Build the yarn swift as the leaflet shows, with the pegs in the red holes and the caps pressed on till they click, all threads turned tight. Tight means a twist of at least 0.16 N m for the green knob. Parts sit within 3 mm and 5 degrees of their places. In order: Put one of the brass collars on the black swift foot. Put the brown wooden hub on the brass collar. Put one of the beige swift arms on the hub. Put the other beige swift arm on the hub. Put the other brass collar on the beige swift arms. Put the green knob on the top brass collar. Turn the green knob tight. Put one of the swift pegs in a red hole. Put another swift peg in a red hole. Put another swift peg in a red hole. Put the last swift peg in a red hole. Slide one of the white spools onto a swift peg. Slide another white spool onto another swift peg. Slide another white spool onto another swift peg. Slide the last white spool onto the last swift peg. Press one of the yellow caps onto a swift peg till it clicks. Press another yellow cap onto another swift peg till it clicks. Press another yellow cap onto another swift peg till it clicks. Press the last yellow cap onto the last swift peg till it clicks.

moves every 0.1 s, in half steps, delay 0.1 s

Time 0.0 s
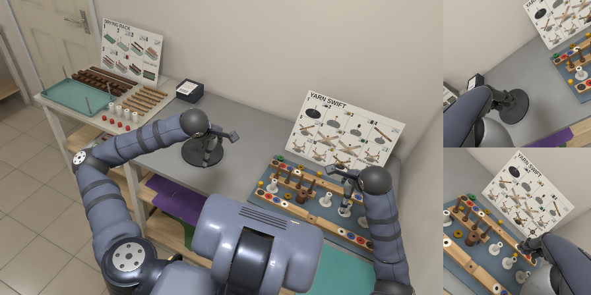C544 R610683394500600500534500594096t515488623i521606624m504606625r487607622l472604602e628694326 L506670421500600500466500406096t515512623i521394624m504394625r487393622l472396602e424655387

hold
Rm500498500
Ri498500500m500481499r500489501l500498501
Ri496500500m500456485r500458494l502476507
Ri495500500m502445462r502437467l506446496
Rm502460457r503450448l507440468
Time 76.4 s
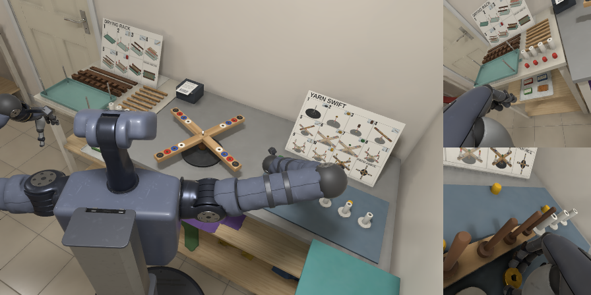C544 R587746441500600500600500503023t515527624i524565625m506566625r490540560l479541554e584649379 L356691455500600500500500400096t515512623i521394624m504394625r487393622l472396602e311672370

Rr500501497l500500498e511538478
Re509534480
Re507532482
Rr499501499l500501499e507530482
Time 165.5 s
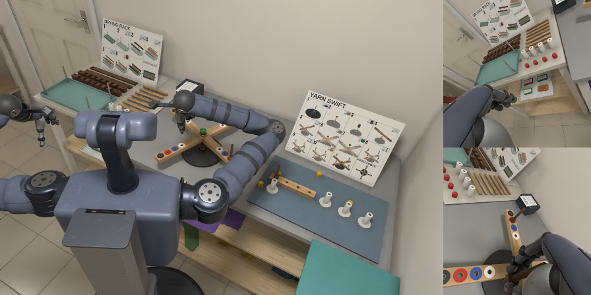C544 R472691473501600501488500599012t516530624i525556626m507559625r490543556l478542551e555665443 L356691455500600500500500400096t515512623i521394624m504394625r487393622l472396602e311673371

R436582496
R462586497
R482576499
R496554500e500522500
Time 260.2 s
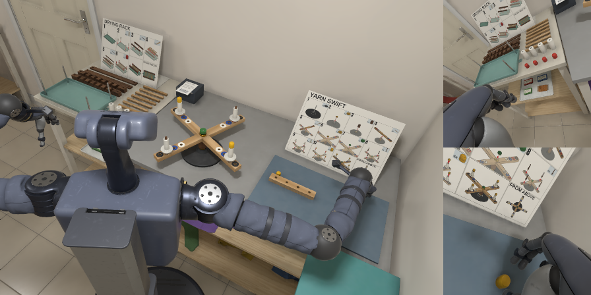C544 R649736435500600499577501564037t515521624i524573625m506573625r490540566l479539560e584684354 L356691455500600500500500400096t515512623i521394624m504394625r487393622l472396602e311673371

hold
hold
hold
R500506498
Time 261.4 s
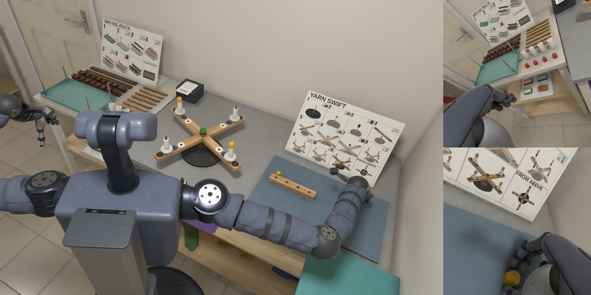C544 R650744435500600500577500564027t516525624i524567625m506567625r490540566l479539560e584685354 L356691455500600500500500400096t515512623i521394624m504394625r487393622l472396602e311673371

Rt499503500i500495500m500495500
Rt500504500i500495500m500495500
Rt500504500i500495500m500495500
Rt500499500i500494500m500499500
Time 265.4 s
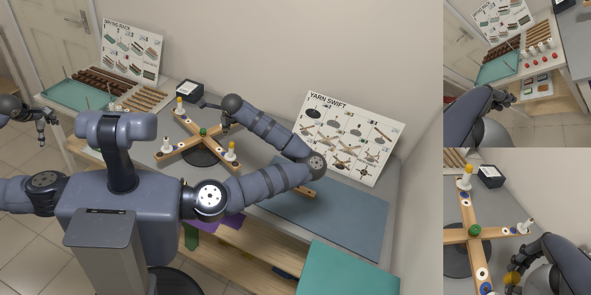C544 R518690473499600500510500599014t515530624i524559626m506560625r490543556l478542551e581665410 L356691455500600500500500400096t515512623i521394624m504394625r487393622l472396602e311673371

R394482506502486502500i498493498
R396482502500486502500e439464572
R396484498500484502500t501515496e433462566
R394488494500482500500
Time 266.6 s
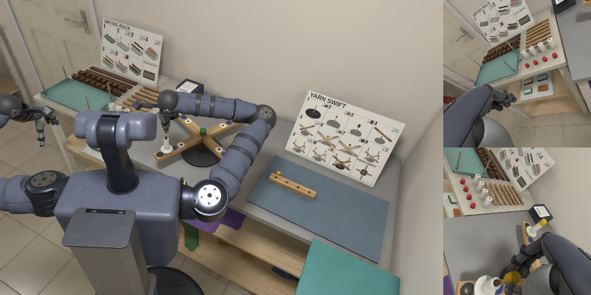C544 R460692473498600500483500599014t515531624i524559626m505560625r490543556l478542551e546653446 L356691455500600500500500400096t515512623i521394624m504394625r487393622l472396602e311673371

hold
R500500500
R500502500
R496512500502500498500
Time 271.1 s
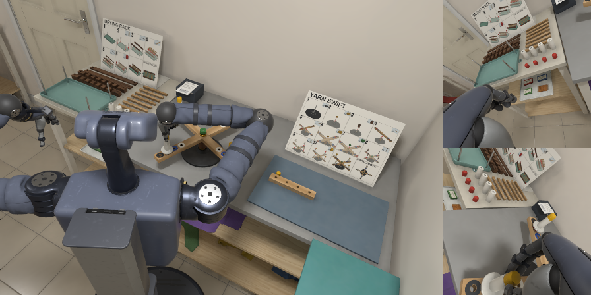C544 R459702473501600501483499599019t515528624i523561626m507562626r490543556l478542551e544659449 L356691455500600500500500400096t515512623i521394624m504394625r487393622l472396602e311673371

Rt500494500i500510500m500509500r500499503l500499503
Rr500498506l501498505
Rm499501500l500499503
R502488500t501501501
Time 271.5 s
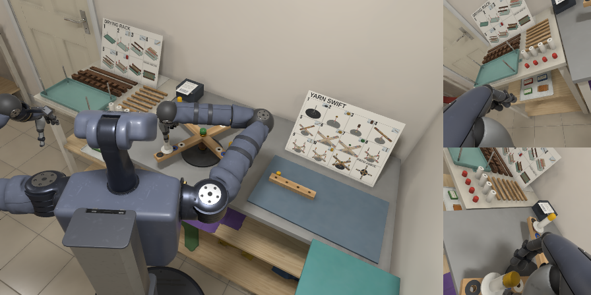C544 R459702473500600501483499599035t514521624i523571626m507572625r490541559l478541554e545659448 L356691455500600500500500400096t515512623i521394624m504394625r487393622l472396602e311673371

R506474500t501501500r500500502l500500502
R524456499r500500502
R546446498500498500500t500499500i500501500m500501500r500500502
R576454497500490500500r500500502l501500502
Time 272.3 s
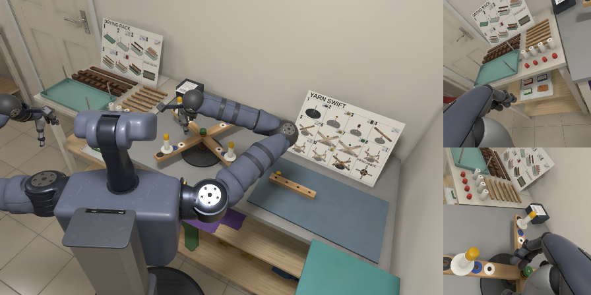C544 R481689472500600501470499596037t515521625i523573626m506573625r490540566l479539559e566660432 L356691455500600500500500400096t515512623i521394624m504394625r487393622l472396602e311673371

R610510496498478500500
R610512496500478500500
R612514496500480500500
R612514498500480498500
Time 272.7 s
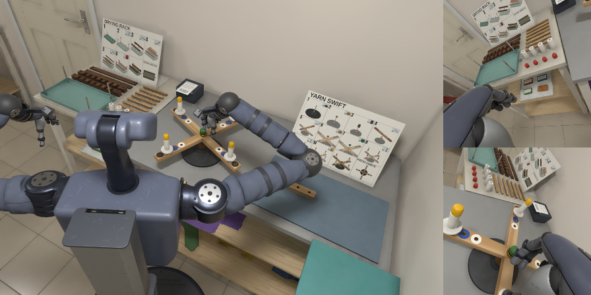C544 R502691472500600500456500590037t515521625i523573626m506573625r490540566l479539559e581669410 L356691455500600500500500400096t515512623i521394624m504394625r487393622l472396602e311673371

R610514498500478498500
R610514496500478500500
R610514496500480500500
R610514496498480498500
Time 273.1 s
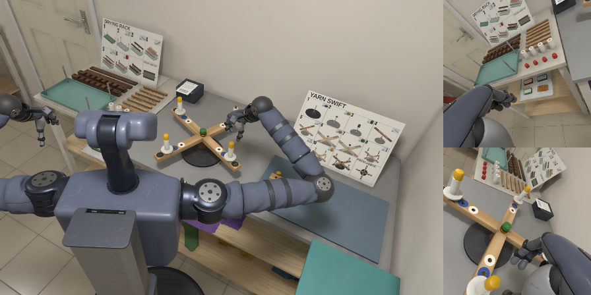C544 R529694471500600500441500581037t515521625i523573626m506573625r490540566l479539559e587674391 L356691455500600500500500400096t515512623i521394624m504394625r487393622l472396602e311673371

R610516496498478498500
R610520498500478498500
R608526498500478498500
R602540496500476498500
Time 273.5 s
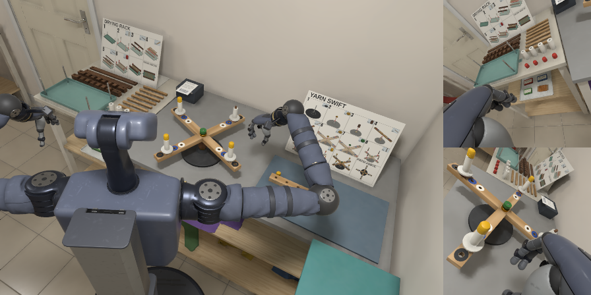C544 R551697470500600500431500572037t515521625i523573626m506573625r490540566l479539559e588675383 L356691455500600500500500400096t515512623i521394624m504394625r487393622l472396602e311673371

R594556498500476498500
R578574499500482500500
R562588498
R542598498500498498500
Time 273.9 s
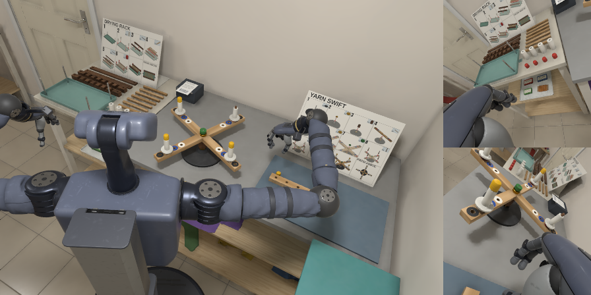C544 R574710470500600500419500558037t515521625i523573626m506573625r490540566l479539559e588676382 L356691455500600500500500400096t515512623i521394624m504394625r487393622l472396602e311673371

R526602497
R510594498
R504578500
R500552500
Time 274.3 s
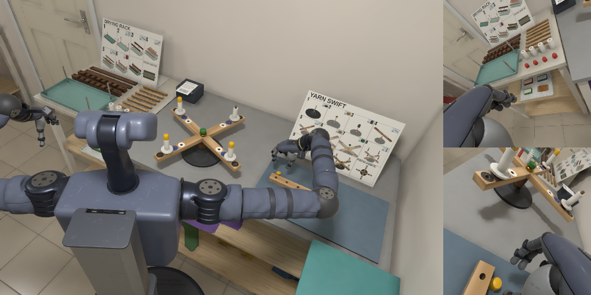C544 R580731469500600500418501558037t515521625i523573626m506573625r490540566l479539559e588677382 L356691455500600500500500400096t515512623i521394624m504394625r487393622l472396602e311673371

R500528500
R498512500
hold
hold
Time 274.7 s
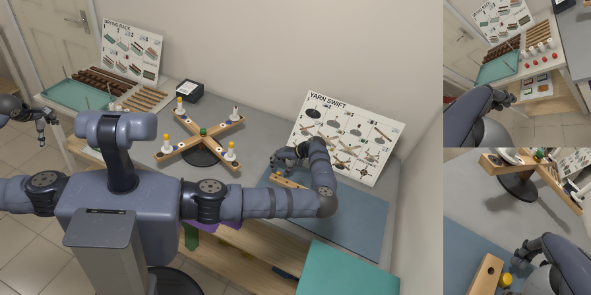C544 R580739469501600500418501558037t515521625i523573626m506573625r490540566l479539559e588678382 L356691455500600500500500400096t515512623i521394624m504394625r487393622l472396602e311673371

hold
R500510498
R498520498t500505500i500494500m500496500
R498524498t500506500i500493500m500495500
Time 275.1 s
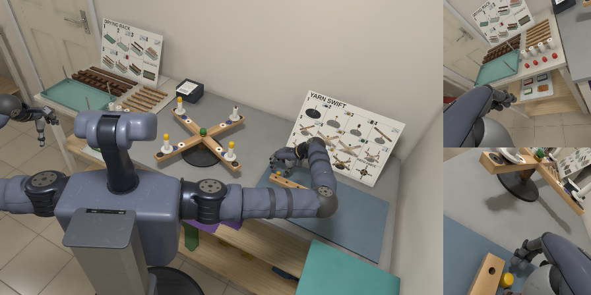C544 R580740469501600500418501558037t515521625i523573626m506573625r490540566l479539559e588678382 L356691455500600500500500400096t515512623i521394624m504394625r487393622l472396602e311673371

R500524500t500506500i500493500m500495500
R500516500500500502500t500505500i500493500m500495500
Rt500505500i500493500m500495500
Rt500505500i500493500m500495500
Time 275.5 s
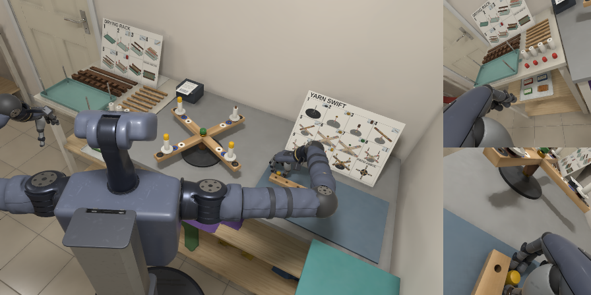C544 R580744469500600500418500558023t515527625i523565626m506567625r490540566l479539559e588678383 L356691455500600500500500400096t515512623i521394624m504394625r487393622l472396602e311673371

Rt500505500i500493499m500495500
R500500500t500500499i500498499m500495500
Rt500500499m500495500
Rt501508498i499495499m500499499
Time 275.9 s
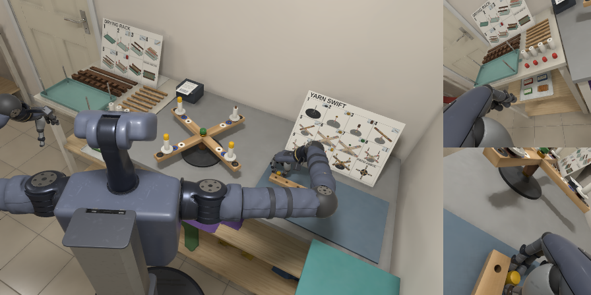C544 R580744469500600500418500558017t515529625i524560626m506561626r490540566l479539559e588678383 L356691455500600500500500400096t515512623i521394624m504394625r487393622l472396602e311673371

Rt502517496i499491498m500497498r500500498l500500498
Rt502520495i499490497m500495497r500500497
Rt502517495r500500497l501500497
R500498500i497489496m500493497r500500497
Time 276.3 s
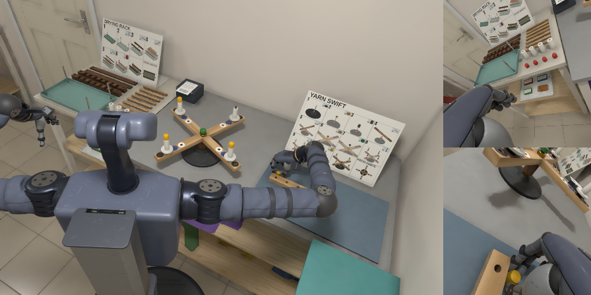C544 R580744469500600500418500558014t514531624i525559626m506561625r490540564l479539558e588678383 L356691455500600500500500400096t515512623i521394624m504394625r487393622l472396602e311673371

R500488500r500500497l501501498
R498470502r500500497l500500498
R490450510
R481434523t503517495r500501497l500500498
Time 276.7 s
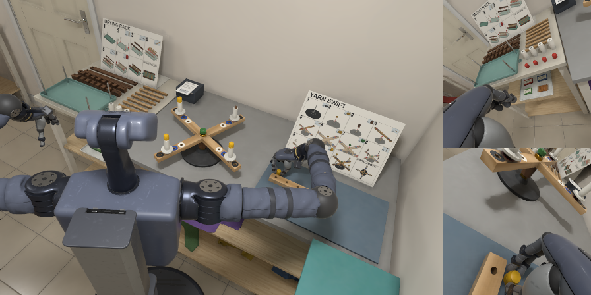C544 R580740470500600500418500558014t514531624i524559626m507561625r490540560l479540555e588678383 L356691455500600500500500400096t515512623i521394624m504394625r487393622l472396602e311673371

R471430537500504500500l500501498
R460432549500510500500t503518494r500501498l500501498
R454436556500522500500m499492496r500501498l500501498
R450440562500530500500t503519494
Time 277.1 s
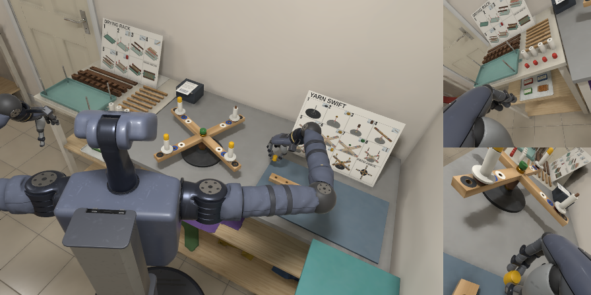C544 R574727477500600500420500561014t514531625i524559626m507561625r490541558l478541553e588678387 L356691455500600500500500400096t515512623i521394624m504394625r487393622l472396602e311673371

R447446568500532500500i498488496r500501499l500501499
R445450570500532500500r499501499
R441452572500530500500t503520494
R441452574500528500500r500501499e481490567
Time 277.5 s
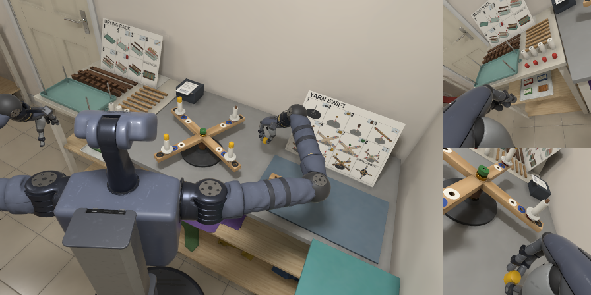C544 R561714493500600500439500579013t514531624i525559626m506561625r490542556l478542551e586678397 L356691455500600500500500400096t515512623i521394624m504394625r487393622l472396602e311673371

R441454574502526500500i497488495e475484569 Le502494496
R441454572502526500500t504522493i497487495m500491496
R443454572500528498500
R441456574500528498500
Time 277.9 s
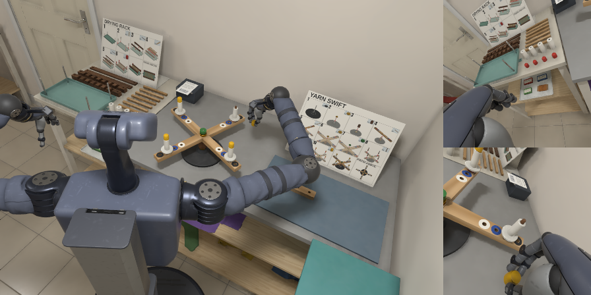C544 R550705507500600500453500588013t514531625i525558626m506561625r490543556l478542551e581675412 L356691455500600500500500400096t515512623i521394624m504394625r487393622l472396602e311672370

R441460572502530500500
R445460568502532500500
R452466558500526500500
R458476550500518500500e456474546
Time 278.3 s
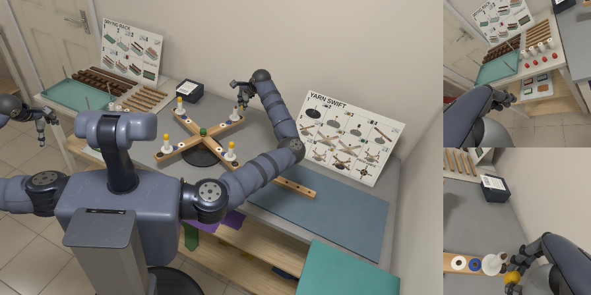C544 R537696523500600500474500597013t515531625i525558626m506561625r490543556l478542551e571671428 L356691455500600500500500400096t515512623i521394624m504394625r487393622l472396602e311672370

R471488537
R483498523
R494502512
hold
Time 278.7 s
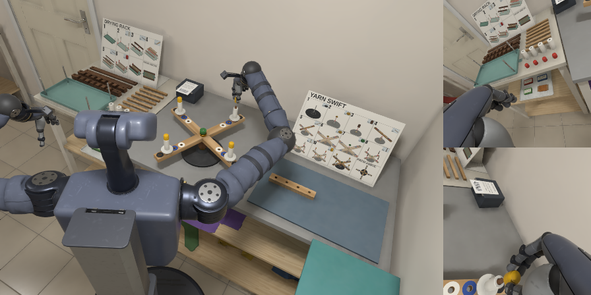C544 R530693532500600499482501598013t515531625i525558626m506561625r490543556l478542551e563667436 L356691455500600500500500400096t515512623i521394624m504394625r487393622l472396602e311672370

hold
R500500498
R500502498502502500500
R500512498504502500500
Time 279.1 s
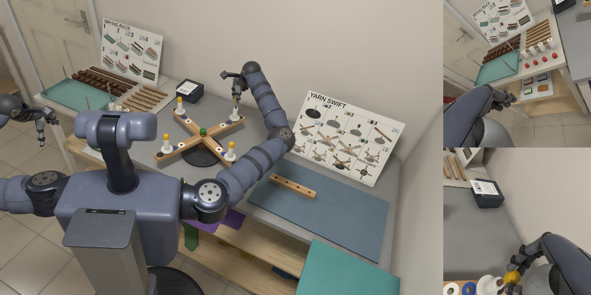C544 R530693532500600500482500598013t515531625i525558626m506561625r490543556l478542551e563667437 L356691455500600500500500400096t515512623i521394624m504394625r487393622l472396602e311672370

R500524496506500502500
R498524496
R498518498502500502500
R500514500
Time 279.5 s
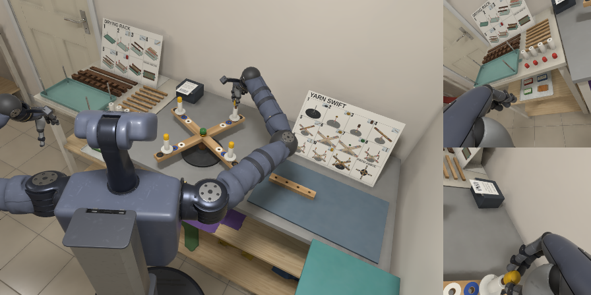C544 R530697531499600503483497598013t515531625i525558626m506561625r490543556l478542551e565670435 L356691455500600500500500400096t515512623i521394624m504394625r487393622l472396602e311672370

R500512502
R502510502
R502510504
R502512502
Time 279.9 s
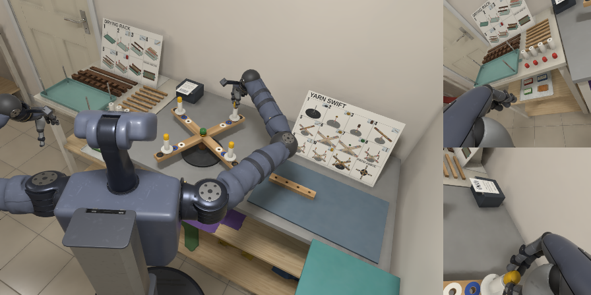C544 R530699532498600503483497598013t515531625i525558626m506561625r490543556l478542551e566671435 L356691455500600500500500400096t515512623i521394624m504394625r487393622l472396602e311672370

R500514500
R502512500498500502500
R504508502498500504500
R502506502
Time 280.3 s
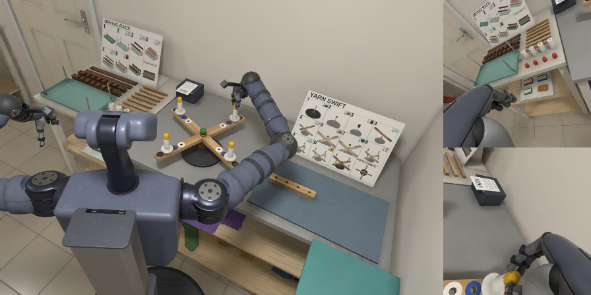C544 R531702532497600502483497599013t515531625i525558626m506561625r490543556l478542551e566672435 L356691455500600500500500400096t515512623i521394624m504394625r487393622l472396602e311672370

hold
hold
hold
R502502500498500502500t506530488i496482493m499488495
R504508502t506532486i495481492m499487494
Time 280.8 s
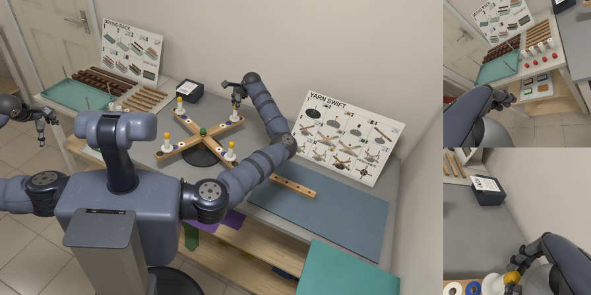C544 R531702532497600502483497599013t515531625i525558626m506561625r490543556l478542551e566673435 L356691455500600500500500400096t515512623i521394624m504394625r487393622l472396602e311672370

R504510504498500504500
R504510504496500504500
R506512504496500504500
R506514504496500504500
